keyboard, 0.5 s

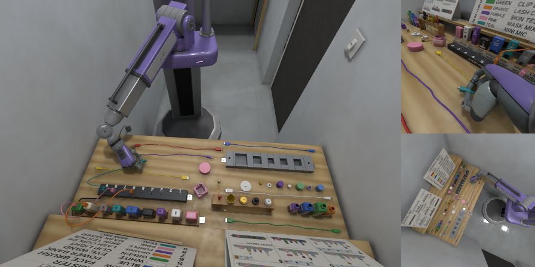R -301 876 409, 46 88 14, 29 0 -96, 0, tips 18 37 104, 20 56 104, 7 33 75, -8 29 69, -17 31 61. Base. Camera 891, -2 83 55, 100 2 0

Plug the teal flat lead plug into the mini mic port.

> a14 r94 s34 k16 q13 j14 thumb 1 2 -1 index 0 -2 -1 middle 0 0 -3 ring 0 0 -3 little -1 0 -2
